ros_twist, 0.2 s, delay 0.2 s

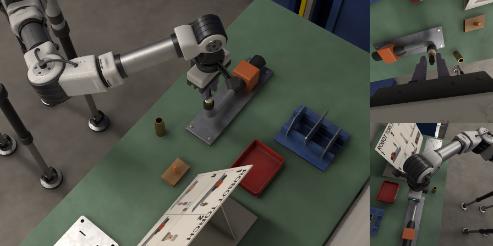R 796 49 180, 0 0 -100, -11 -99 0, 22. Camera 1166 -556 1265, -30 40 -87, 83 55 -3

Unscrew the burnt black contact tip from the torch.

twist: {linear: {x: -0.001, y: 0.001, z: -0.003}, angular: {x: -0.02, y: 0.00, z: -2.07}}
gripper: {position: 0.022}
